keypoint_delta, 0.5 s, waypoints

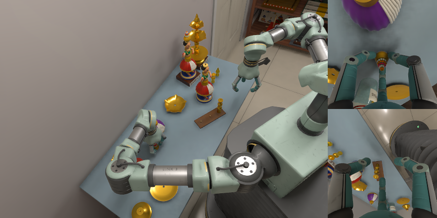R 282 857 710, 0 100 0, -12 0 -99, 62, tips 0 -39 147, 34 20 147, -34 19 146. L -159 1020 508, 1 100 0, 92 -1 39, 34, tips 0 23 147, 22 -13 147, -23 -13 147. Base. Camera 1048, -9 81 58, 99 11 0

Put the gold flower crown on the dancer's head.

R500500500500500495501500504t500500500i500500501m500500501 L501511499482499494515499508t500491496i487507495m512507495 B500500500
